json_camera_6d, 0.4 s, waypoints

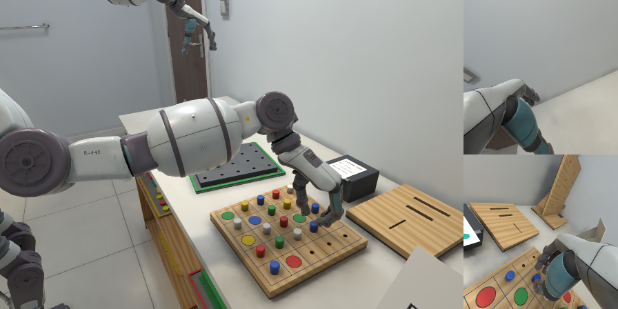R 190 134 673, 3 88 47, 77 28 -57, 20, tips 21 38 152, 34 79 154, 9 79 154. L -134 -441 1212, 3 88 47, -77 32 -55, 119, tips 22 14 152, 30 -130 154, 6 -130 154. Camera 512, -3 -88 -47
{"right": {"position": [0.190, 0.134, 0.673], "rotation": [0.638, -0.381, 0.669, 0.770, 0.284, -0.572], "gripper": 0.020, "thumb": [0.021, 0.038, 0.152], "index": [0.034, 0.079, 0.154], "middle": [0.009, 0.079, 0.154]}, "left": {"position": [-0.134, -0.441, 1.212], "rotation": [0.636, 0.344, -0.691, -0.772, 0.315, -0.553], "gripper": 0.119, "thumb": [0.022, 0.014, 0.152], "index": [0.030, -0.130, 0.154], "middle": [0.006, -0.130, 0.154]}}

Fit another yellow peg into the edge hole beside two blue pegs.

{"right": {"position": [0.162, 0.068, 0.713], "rotation": [0.631, -0.382, 0.676, 0.776, 0.281, -0.565], "gripper": 0.007, "thumb": [0.022, 0.049, 0.150], "index": [0.033, 0.074, 0.153], "middle": [0.009, 0.075, 0.153]}, "left": {"position": [-0.134, -0.440, 1.212], "rotation": [0.635, 0.345, -0.691, -0.772, 0.315, -0.553], "gripper": 0.119, "thumb": [0.022, 0.014, 0.152], "index": [0.030, -0.130, 0.154], "middle": [0.006, -0.130, 0.154]}}
